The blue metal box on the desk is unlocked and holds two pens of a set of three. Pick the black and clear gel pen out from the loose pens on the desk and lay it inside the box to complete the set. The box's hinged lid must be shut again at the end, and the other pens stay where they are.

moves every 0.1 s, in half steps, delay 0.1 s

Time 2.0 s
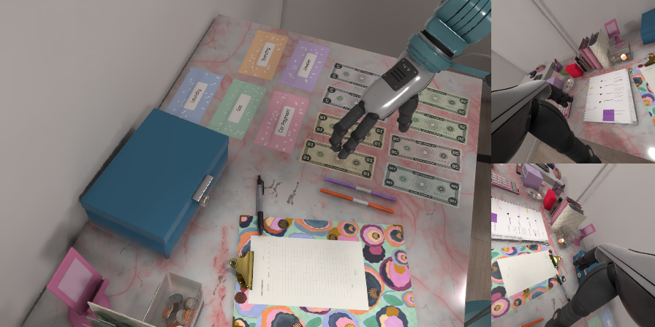C553 R554642371500600500410500456096t515488623i521606624m504606625e619586440 L586629286500600500590500544096t515512623i521394624m504394625e645616245

hold
Rt507504501i500503499m500501500
Rt537526501i501509496m500509499
Rt558557487i503525486m500522495
Rt551582467i505531479m500539482
Rt512590453i505530475m500536479
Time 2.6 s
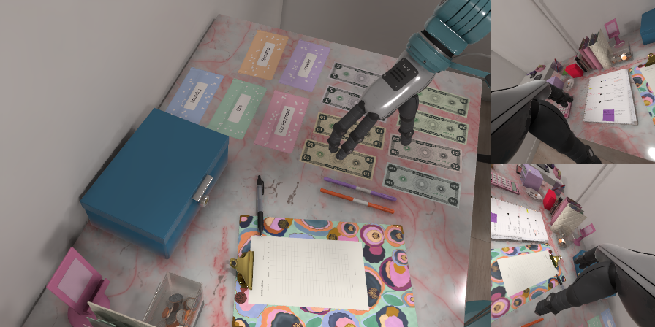C553 R554642371500600500410500456083t563523620i523621617m504622623e619586440 L586629286500600500590500544096t515512623i521394624m504394625e645616245

Rt487564462m500520487
Rt479534480i501505494m500507493
Rt488510496i500498501m501501499
Rt495503499i498481512m501489507
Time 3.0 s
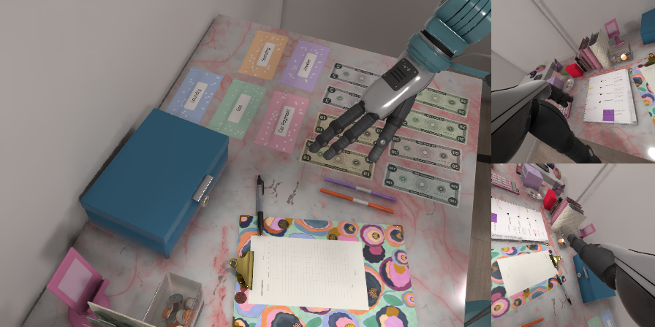C553 R554642371500600500410500456030t562600576i526640601m504650606e619586440 L586629286500600500590500544096t515512623i521394624m504394625e645616245

Rt501498502i497459511m501465515
Rt504495503i497448501m500445509
Rt503496503i499461492m500451500
Rt503496502m500468492
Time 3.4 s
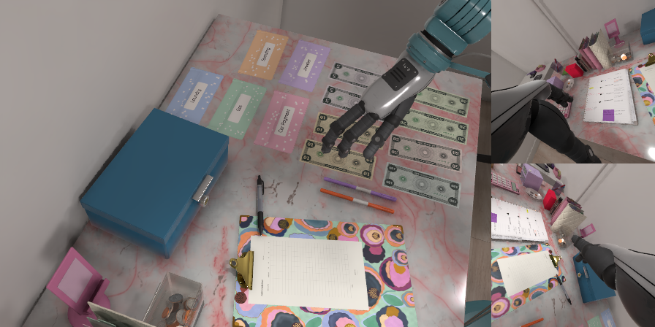C553 R554642371500600500410500456000t562598578i523592611m505605619e619586440 L586629286500600500590500544096t515512623i521394624m504394625e645616245

Rt502498501i500494496m500487494
hold
Rm500497500
Rm500497505
Rm500502505
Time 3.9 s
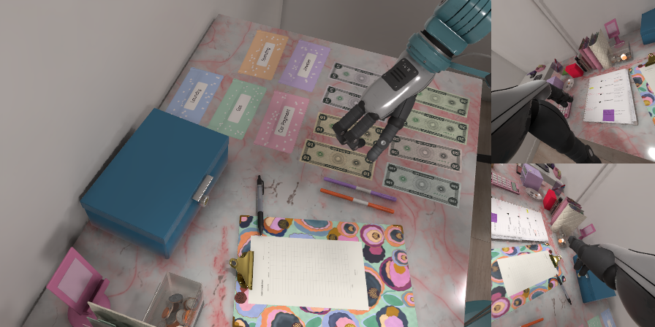C553 R554642371500600500410500456000t564596580i523581605m505583612e619586440 L586629286500600500590500544096t515512623i521394624m504394625e645616245

Rm500504504
Rm500507504
Rm500506504
Rm500506503
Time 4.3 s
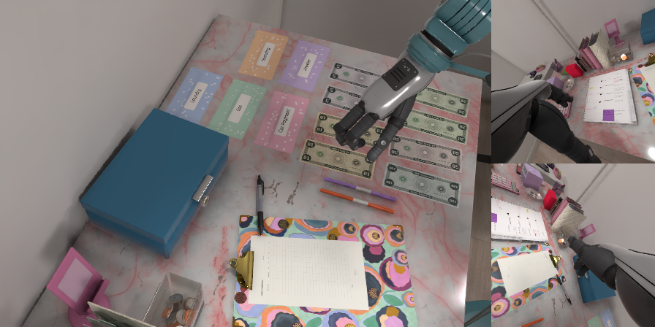C553 R554642371500600500410500456000t565596580i523581605m505588618e619586440 L586629286500600500590500544096t515512623i521394624m504394625e645616245

Rm500506503
Rm500506503
Rm500506503
Rm500506502
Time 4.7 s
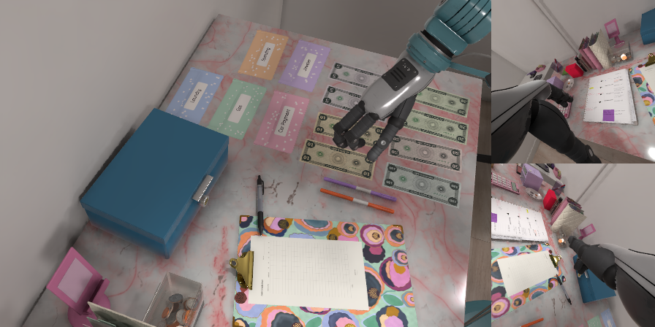C553 R554642371500600500410500456000t565596580i523581605m505597623e619586440 L586629286500600500590500544096t515512623i521394624m504394625e645616245

Rm500507502
Rm500507502
hold
R491502500498504501500 L499488503e476460469
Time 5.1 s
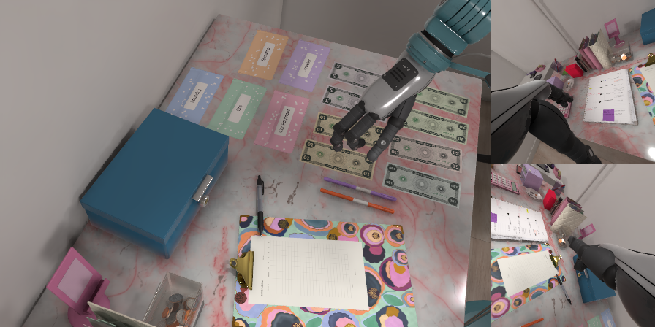C553 R554642371500600500410500456000t565596580i523581605m505606625e619586440 L586629286500600500590500544096t515512623i521394624m504394625e645616245

R475506499496510502500 L500470500e460428448
R454512496495516503500 L498456496e457418452
R438516496491522504500 L499452498e464420466
R428516499490528507500e470532474 L500448500e470422474
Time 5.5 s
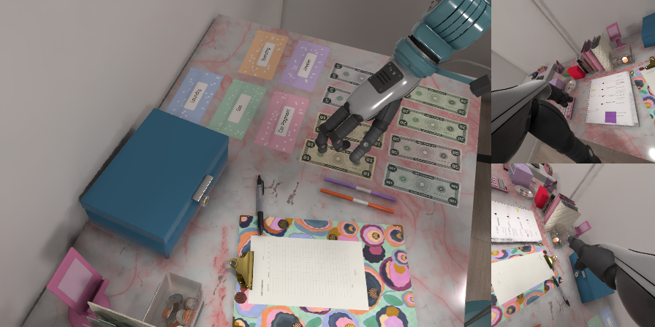C553 R545645370498600496406497466000t565595580i523581605m505606626e613583438 L585621286500600500590500544096t515512623i521394624m504394625e637600236

R421518498490532507500e480576463 L502446499e475428481
R419522492488532508500 L503450501e480438485
R416524491489532510500 L498456501e483446493
R417522493489534510500 L498470501e489462496
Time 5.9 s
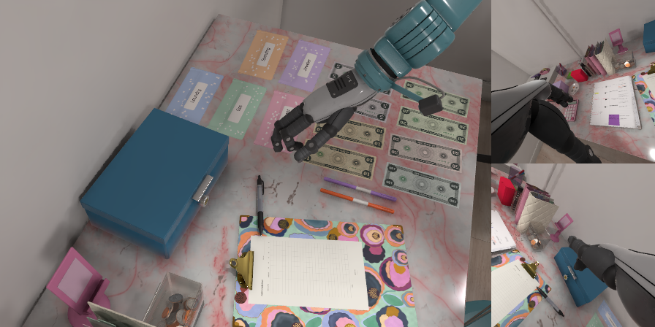C553 R528649369492599490401490489000t565595580i523581605m505606626e609600428 L586610286500600500590500544096t515512623i521394624m504394625e633587233

R419522492492534511500 L500486500e496484497
R419522492492534511500
R417522493493534512500
R417524493493534512500
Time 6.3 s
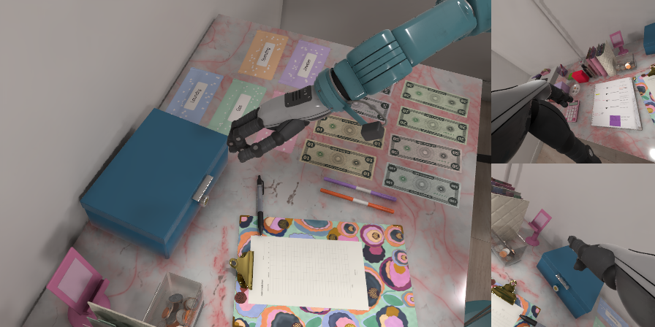C553 R510653367482597486402484514000t565595580i523581605m505606626e603612413 L586609286500600500590500544096t515512623i521394624m504394625e632584232

R419524492493534512500
R423522492494532512500
R430520493496530511500
R444518494498526510500
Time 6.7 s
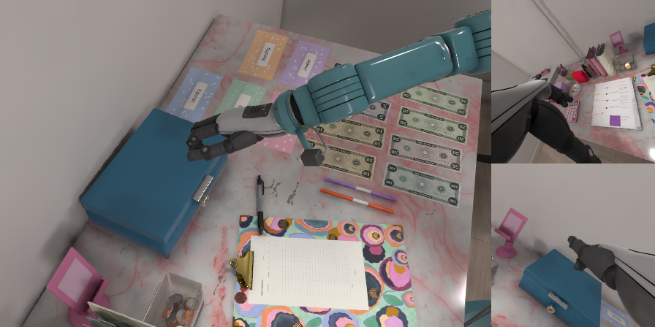C553 R493657365472595487410478537000t565595580i523581605m505606626e595617395 L586609286500600500590500544096t515512623i521394624m504394625e632585232

R460514495497520508500
R476510496498512505500
hold
hold
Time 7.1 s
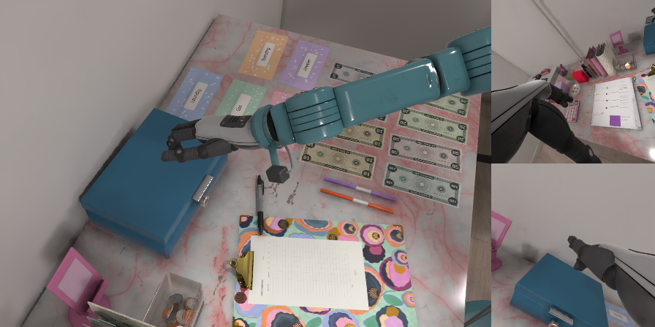C553 R487659365467594489415475546000t565595580i523581605m505606626e592616387 L586609286500600500590500544096t515512623i521394624m504394625e632585232

hold
hold
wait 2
R500498500 L500504500
Re497506508 L500508500e497510499
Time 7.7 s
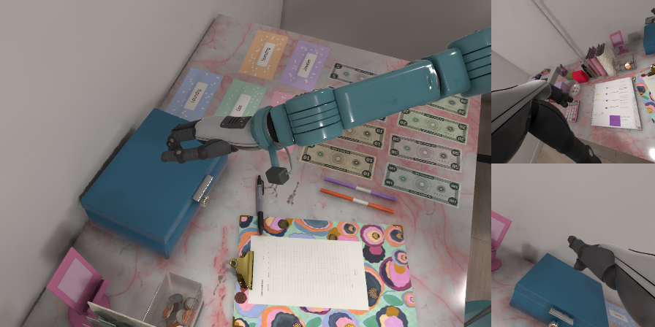C553 R487659365467594489415475546000t565595580i523581605m505606626e592617387 L586609286500600500590500544096t515512623i521394624m504394625e632585232

L500514500e497514499
Re498516510 L500516500e495516498
R498498501e497518508 L500520500e496516497
Re497522508 L500524500e494522496
